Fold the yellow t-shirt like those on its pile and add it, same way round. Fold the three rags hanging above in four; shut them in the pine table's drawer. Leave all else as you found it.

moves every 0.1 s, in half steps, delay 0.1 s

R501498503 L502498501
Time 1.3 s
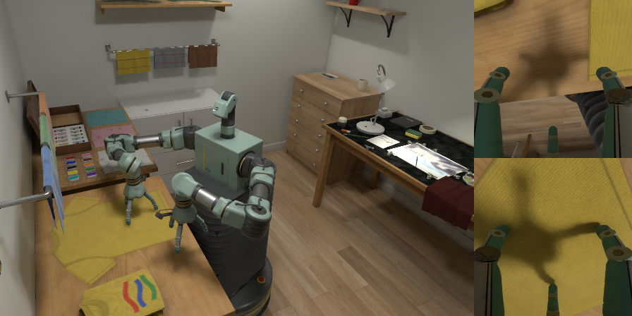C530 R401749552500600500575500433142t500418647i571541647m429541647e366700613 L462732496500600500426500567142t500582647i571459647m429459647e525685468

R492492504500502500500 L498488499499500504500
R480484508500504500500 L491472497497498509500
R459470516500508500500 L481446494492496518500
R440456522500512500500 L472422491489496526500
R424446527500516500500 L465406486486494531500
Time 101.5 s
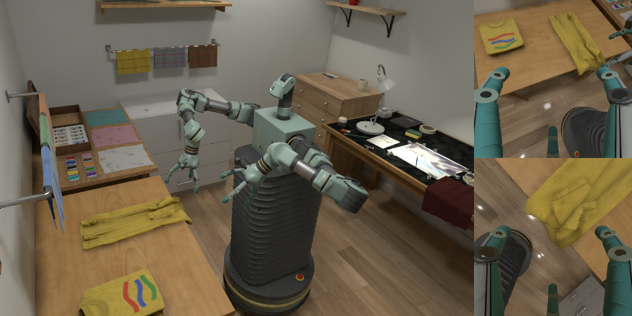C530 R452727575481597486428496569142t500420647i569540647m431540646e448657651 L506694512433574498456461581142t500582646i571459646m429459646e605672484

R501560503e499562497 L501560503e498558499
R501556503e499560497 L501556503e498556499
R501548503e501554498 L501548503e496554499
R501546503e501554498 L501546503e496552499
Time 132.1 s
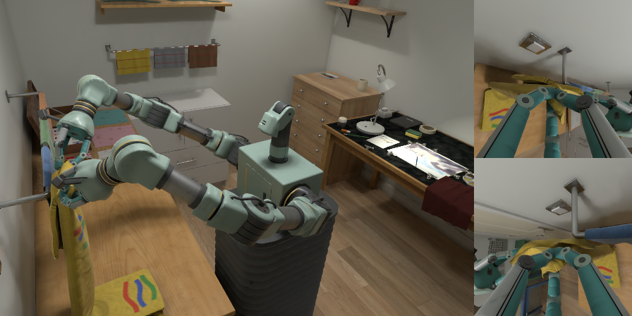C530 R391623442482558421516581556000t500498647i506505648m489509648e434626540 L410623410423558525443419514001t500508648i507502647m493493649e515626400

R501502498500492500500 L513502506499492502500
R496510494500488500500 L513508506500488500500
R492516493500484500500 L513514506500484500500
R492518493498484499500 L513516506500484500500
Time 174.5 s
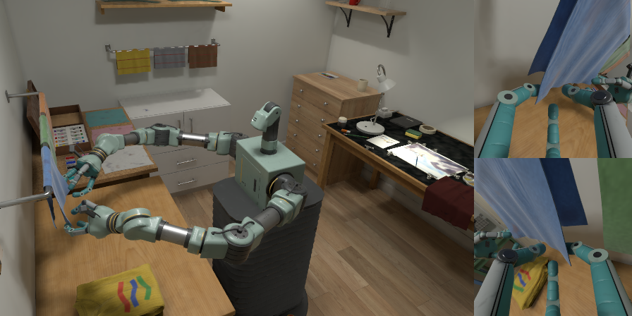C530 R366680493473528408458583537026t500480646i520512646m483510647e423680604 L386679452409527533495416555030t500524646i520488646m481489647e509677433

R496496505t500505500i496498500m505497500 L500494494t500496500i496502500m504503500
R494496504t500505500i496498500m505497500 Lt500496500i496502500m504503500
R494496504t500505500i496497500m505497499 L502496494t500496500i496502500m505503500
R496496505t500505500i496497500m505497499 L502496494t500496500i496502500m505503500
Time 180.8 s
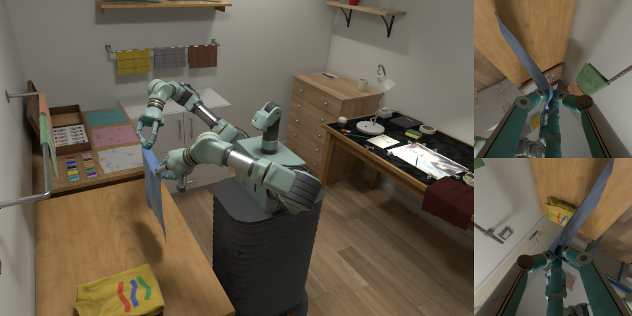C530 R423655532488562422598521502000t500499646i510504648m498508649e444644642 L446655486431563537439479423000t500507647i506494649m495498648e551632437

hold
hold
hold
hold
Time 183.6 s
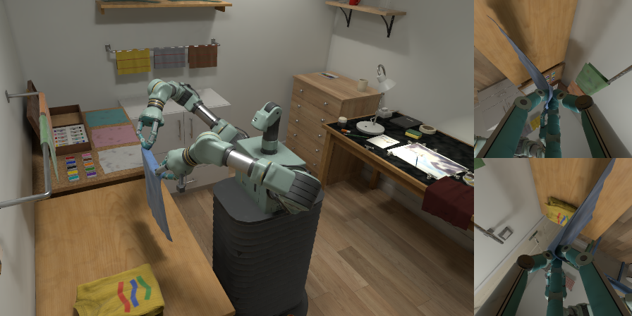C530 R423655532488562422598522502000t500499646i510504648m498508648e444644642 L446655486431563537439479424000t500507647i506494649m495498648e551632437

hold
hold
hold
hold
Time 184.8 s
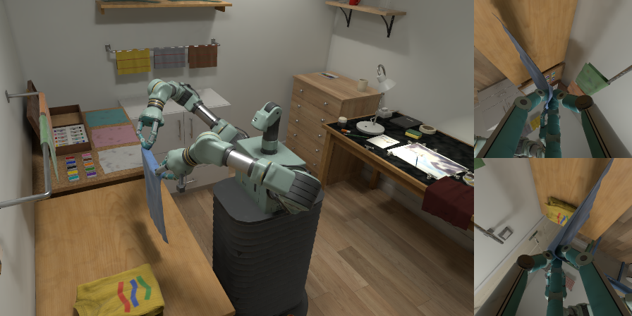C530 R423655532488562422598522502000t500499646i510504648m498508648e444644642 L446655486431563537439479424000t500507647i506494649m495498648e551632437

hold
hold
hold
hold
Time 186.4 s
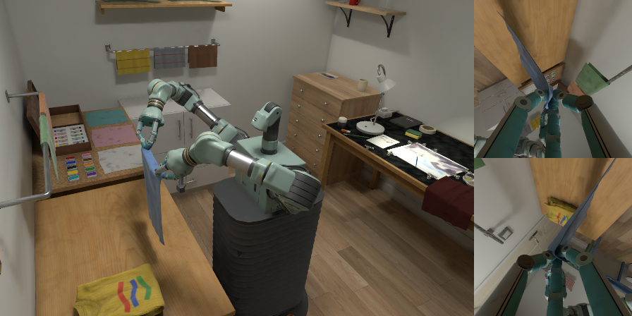C530 R423655532488562422598522502000t500499646i510504648m498508648e444644642 L446655486431563537439479424000t500507647i506494649m495498648e551632437

hold
hold
hold
hold
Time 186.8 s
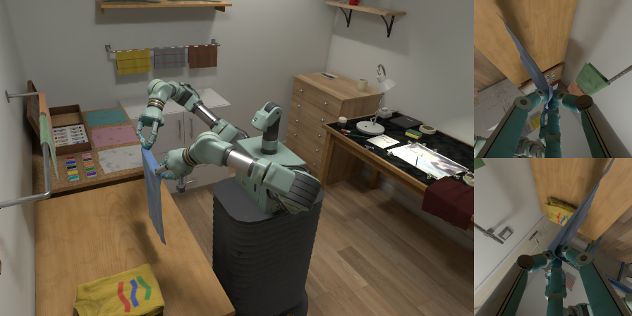C530 R423655532488562422598522502000t500499646i510504648m498508648e444644642 L446655486431563537439479424000t500507647i506494649m495498648e551632437

hold
hold
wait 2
R501506504501500498500 L503506505
R501516511503500497500 L501516509501498498500
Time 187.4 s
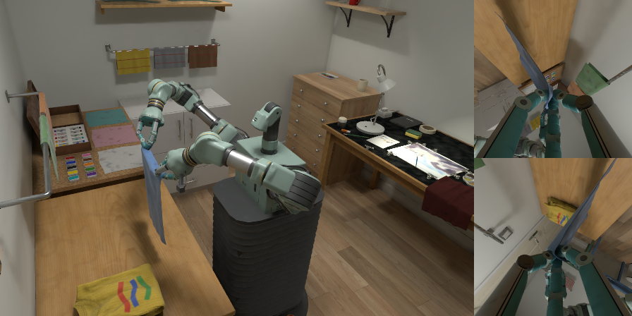C530 R423655532488562422598522502000t500499646i510504648m498508648e444644642 L446655486431563537439479424000t500507647i506494649m495498648e551632437

R498532518504502495500 L499532516501498496500
R496542524504502495500 L495544522502498494500
R494552525504504495500 L494554525502496494500
R494554525504504493500 L494556525503496492500
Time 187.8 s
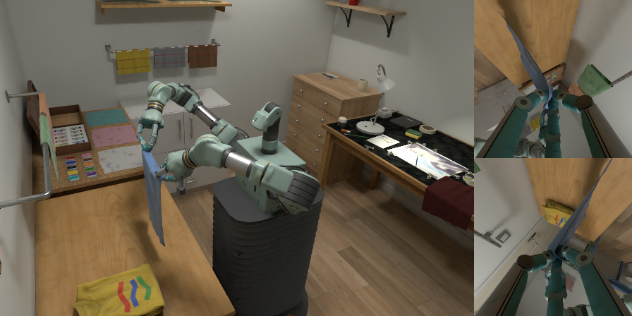C530 R423660535489563423598519502000t500499646i510504648m498508648e444648645 L446660488432564537439481423000t500507647i506494649m495498648e549632437

R494558523507504492500 L494558523503496492500
R493558521507504492500 L494558519503496492500
R487558515 L487558513502496494500
R480556508505504497500 L481556506
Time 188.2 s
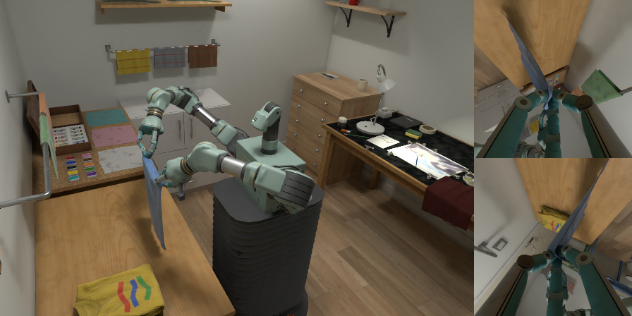C530 R421670538490566426599515501000t500499646i510504648m498508648e443652648 L444670492434566536440484421000t500507647i506494649m495498648e545632438

R473552499 L473552499499498496500
R466548493504502499500 L466550493
R464546488 L464548488499498497500
R463546486503502499500 L463546484499498497500
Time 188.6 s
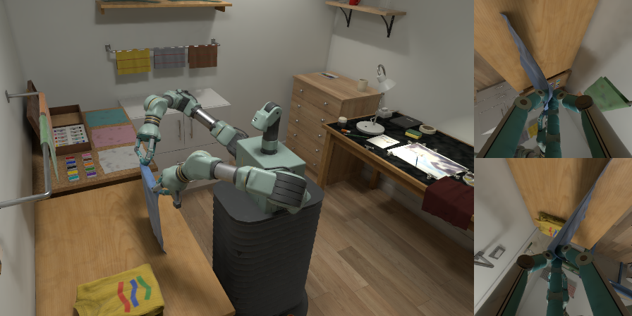C530 R416678538490568427599514500000t500499646i510504648m498508648e441655647 L440678492435567536441485421000t500507647i506494649m495498648e539634438

R463546484502502501500 L462546481
R464546482502502501500 L463546479499498497500
R462544481502502501500e482510473 L463544479
R460542481 L463544479498498499500
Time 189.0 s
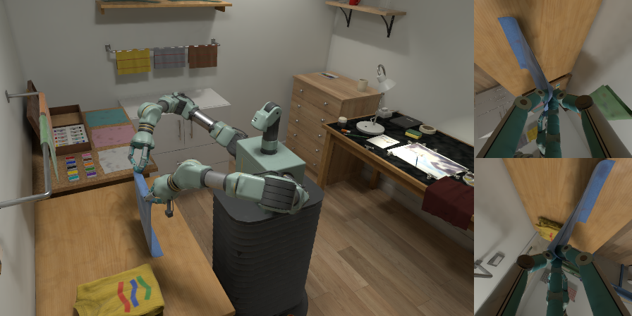C530 R410686535490569428599514499000t500499646i510504648m498508648e438658644 L433686489436568535441486420000t500507647i506494649m495498648e533638438

R460542481502502501500 L463542479498498499500
R461542479502502501500 L461542479498498499500
R460542481 L461542479499498497500
R461542479503502499500 L461542479
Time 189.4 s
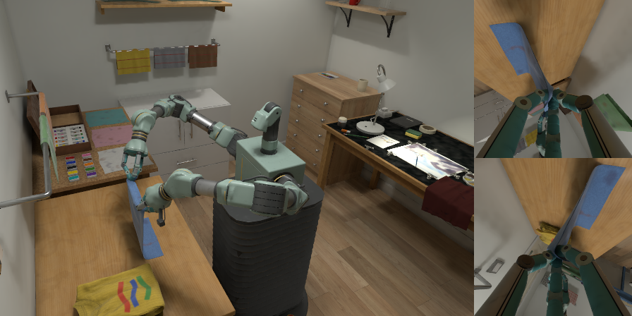C530 R403694532489569429599514499000t500499646i510504648m498508648e435660639 L426694486436569534442486420000t500507647i506494649m495498648e527642437

R460542481503504499500 L461542479499498497500
R462542481 L461542479
R462544481504504501500 L461542479498498499500
R463542479 L463542479498496499500
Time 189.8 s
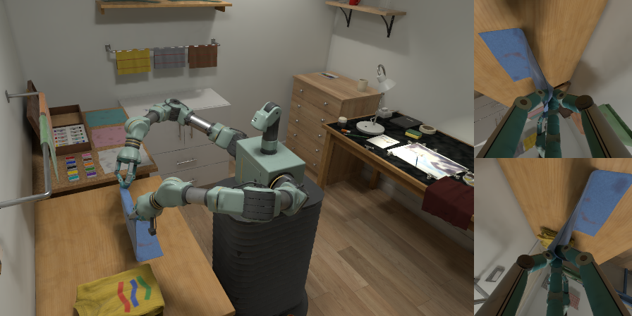C530 R397701529489570430599513498000t500499646i510504648m498508648e432663634 L420701483437570533442486420000t500507647i506494649m495498648e521647437

R463542479 L463542479497496497500
R461542479502502501500 L463542479
R460542481503502499500 L461542479
R462542481 L463542479498498499500
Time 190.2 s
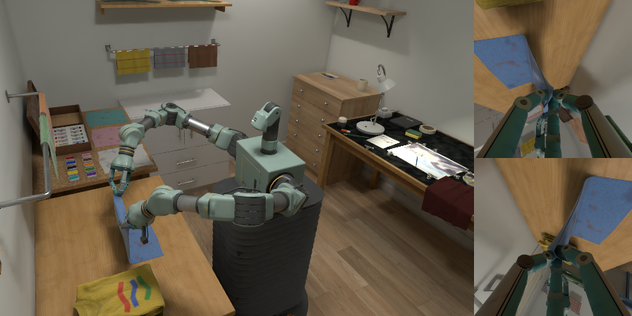C530 R390708525488571431599514497000t500499646i510504648m498508648e429666629 L413708480437571532443486419000t500507647i506493649m495498648e515652438

R468536483503502499500 L468536481
R475528487502502501500 L476528484498498499500
L486516491
R494504498
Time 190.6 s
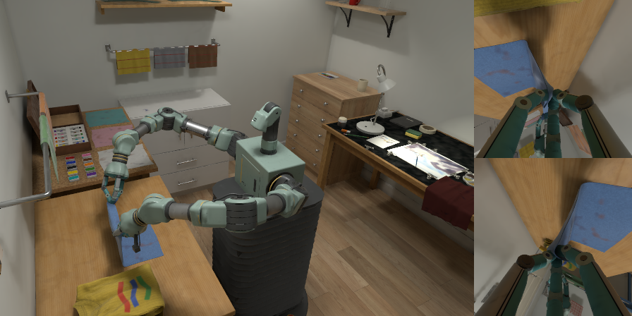C530 R385714523488572432599513497000t500499646i510504648m498508648e427669625 L408714477437572531444486419000t500507647i506493649m495498648e511656439

hold
hold
hold
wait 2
R509500505501500503500 L512500502
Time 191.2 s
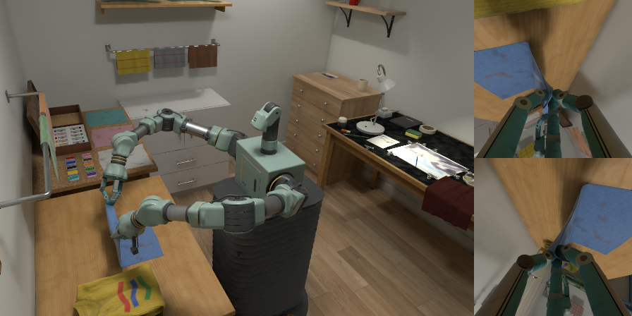C530 R384715522488572432599513496000t500499646i510504648m498508648e427670624 L407715477437572531444486418000t500507647i506493649m495498648e511657439

R516504508 L522502505498502499500
R527510513503498505500 L534510511496502501500
R536516518503496505500 L543514516494504500500e515480501
R541520522502496507500 L548520520494504500500
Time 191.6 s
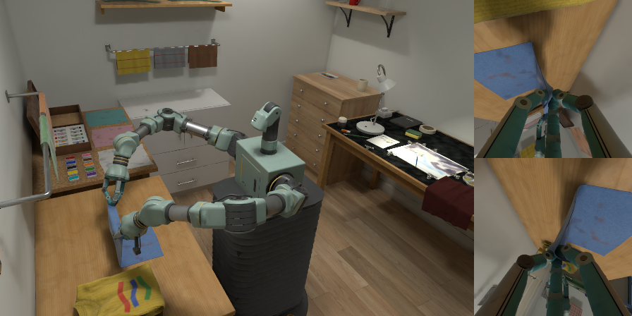C530 R387717524487573432599515498000t500499646i510503648m498508648e427670627 L410716478438572530443485419000t500507647i506493649m495498648e512655439

R543524523502496507500 L550526521494506500500
R543528523504496508500 L550528521493506502500
R541530522504494508500e508500521 L550530521493506502500e508486501
R541532522504494508500 L548532522491506501500e509490499
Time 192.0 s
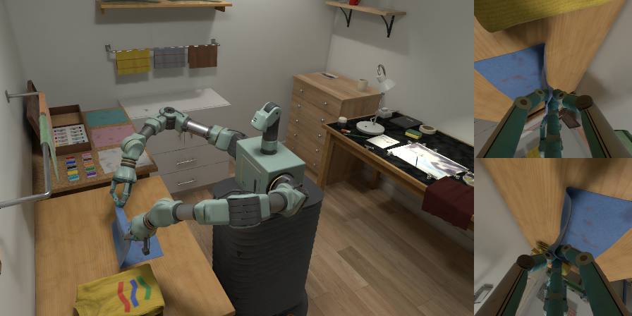C530 R394721527486573433598519500000t500499646i510503648m499508648e429670631 L417721481438573530441481422000t500507647i506493649m496498648e515651439

R541534522504494508500 L548534522491506501500e506500496
R539534521504494508500 L546536521491506501500e503510492
R539536521504494508500 L546536521491506501500e505522485
R537538521504494508500 L544538521491506501500e503536478
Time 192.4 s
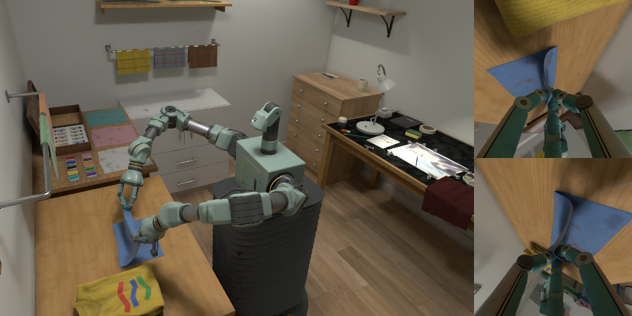C530 R399727530485574434597523504000t500499646i510503648m499508648e430670635 L424727485439574528438477425000t500507647i506493649m496498648e516651438

R536540518504494508500 L540540519491506503500e505548472
R534542518504494508500 L538542519491506503500e503556472
R532544517503494509500 L537544516492506504500e502554475
R530546516503494509500 L535546516493506502500
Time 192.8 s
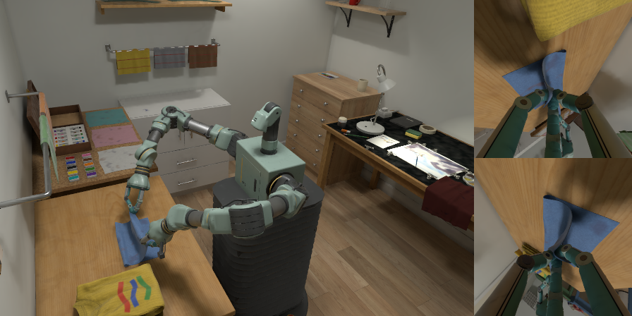C530 R404734532484574435596527508000t500499646i510503648m499508648e430672637 L429734488438574527436473428000t500507647i506493649m496498648e517659434

R529548516504494508500 L533548515493506502500
R527550515504494508500 L530550512491504501500
R525550513504494508500 L528550511491504501500
R522544511i465483471 L522542509493504502500
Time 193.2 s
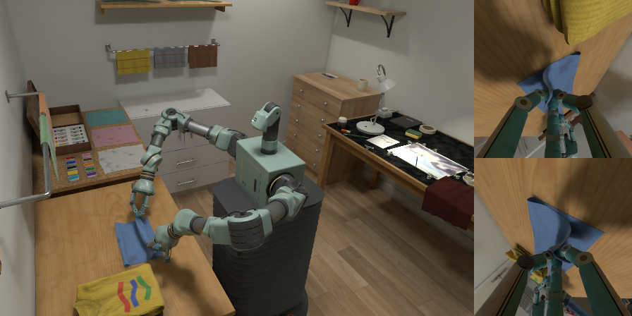C530 R408742535483575436594531512000t500499646i510503648m499508648e430676639 L433742490439574526434469431000t500507647i506493649m496498648e516666432

R516534508503498505500 L519534506493504502500
R511520506
L510510501
hold
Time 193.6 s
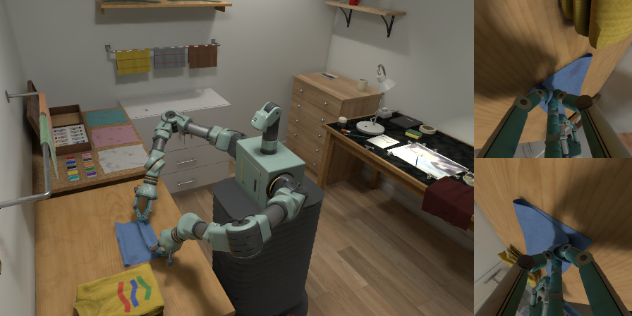C530 R410747535483575436593533513000t500499646i510503648m499508648e430679639 L435747491438575525433467434000t500507647i506494649m496498648e515671431

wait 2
R501498503t500524483i466483472m531475469 L503496499t500474482i466522469m534519469
Rt500514490i475488481m521480479 Lt500483488i476517479m524514479
Rt500493498i494499493m499493493 Lt500502496i496505492m502501493
Rt500483500i508508498m484502498 Lt500513500i512496498m486491499
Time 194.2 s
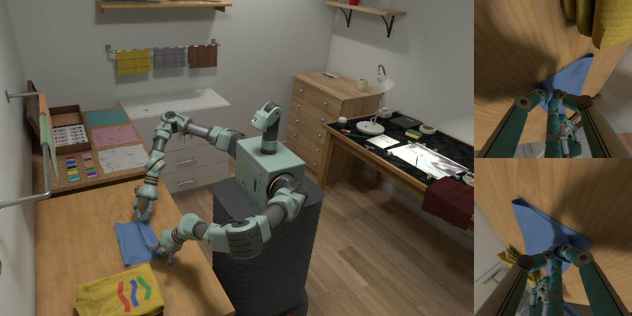C530 R410747535483575436593533513000t500498646i511502648m498508648e430679639 L435747491438575525433467434000t500507647i507494648m495498648e515671431

Rt500483501i509511500m482506499 Lt500516501i514494499m484489500
Rt500480502i510511501m481506501 Lt500514501i515493500m484488501
Rt500491501i505504501m491503501 Lt500506500i507496501m493496501
Rm497500500 Lt500501500i501499501
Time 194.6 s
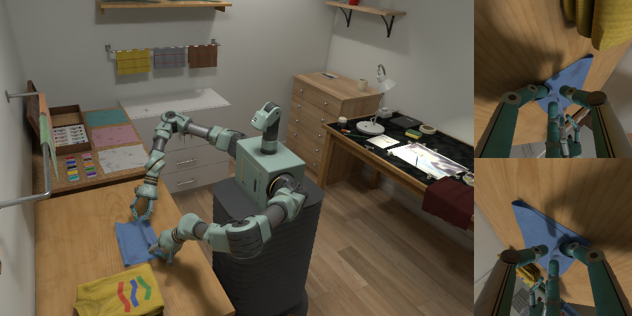C530 R410747536482575436593533513030t500477646i520512646m480512646e430679639 L436747491438575525433467433031t500524647i520489646m480488646e516671431

Rt500501500m501500500 Lt500499500m501501500
R504498501 L504498499m501501500e497494503
R505498504
R504498506 L507498498
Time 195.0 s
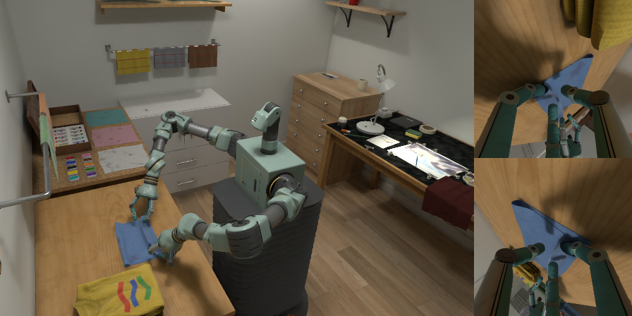C530 R410747536482575436593533513031t500476646i520512647m480512646e430679639 L436747490438575525433467433031t500523647i520488647m480488647e516670431

R504498506 L509498499
R504498506
L509498499
R504496506 L507498498
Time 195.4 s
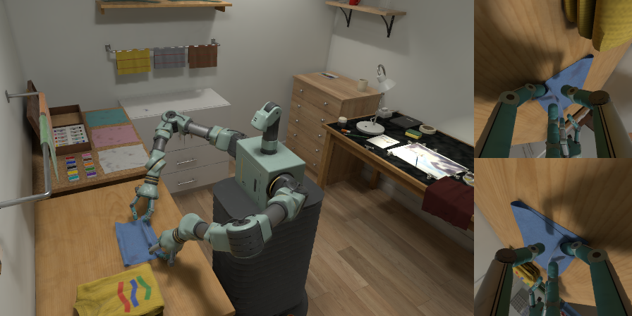C530 R410747537482575436593533513031t500477646i520512647m480512646e430679640 L436747490438575525433467433030t500523647i520488647m480488647e516670430

R504496506 L509498499e506512494
R506496513 L514498496e512518489
R507498517 L521498494e517518487
R511498525 L528496492e522514484
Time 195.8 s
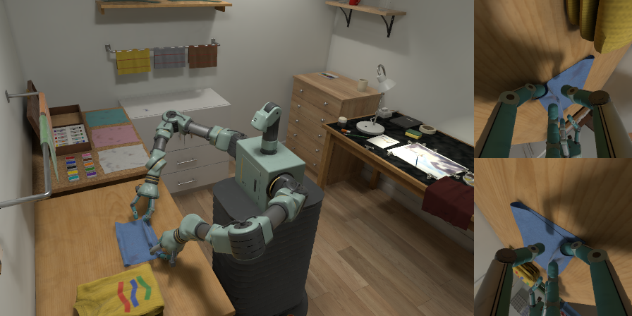C530 R411747538482575436593533513031t500477646i520512647m480512646e431679642 L438747490438575525433467433030t500523647i520488647m480488647e518672429

R511498529 L531496489
R514496534 L535496488
R513494536 L538496487
R515488539e520494536 L540490486
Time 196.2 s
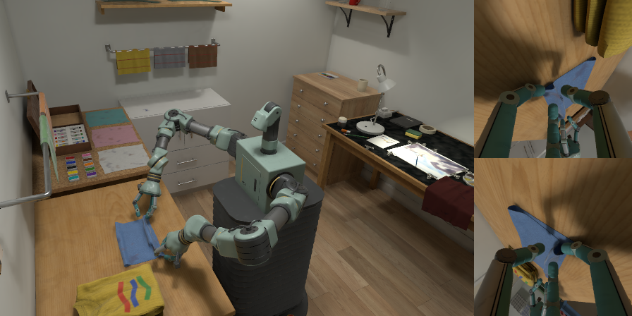C530 R412747543482575436593533513031t500477646i520512647m480512646e433679647 L443747488438575525433467433030t500523647i520488647m480488647e523673426

R515482539e522490537 L540482486
R513472538e524486537 L540472488
R513462536e525484538 L537462489
R511450529e522480528 L532452492
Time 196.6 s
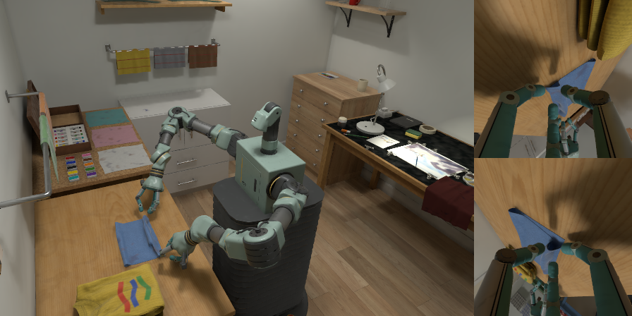C530 R414743549482575436593533513031t500477646i520512647m480512646e437678653 L449743486438575525433467433030t500523647i520488647m480488647e529671424

R511442525 L526442492
R508436520 L521438494e534450501
R508438515 L516436495e530448506
R505446510 L514446496e523456508
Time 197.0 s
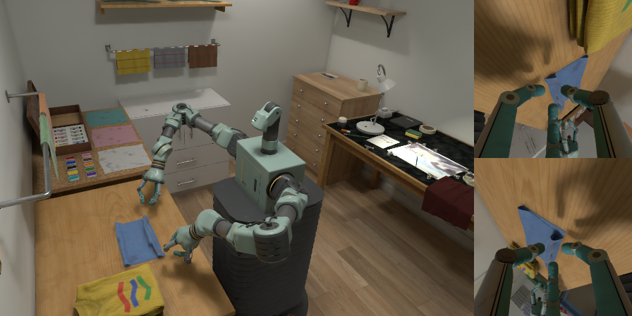C530 R415735553482575436593533513031t500477646i520512647m480512646e441675658 L452734484438575525433467433030t500523647i520488647m480488647e535664424

R504458506 L509458499e515468505
R503474503 Le508482503
hold
L502494501
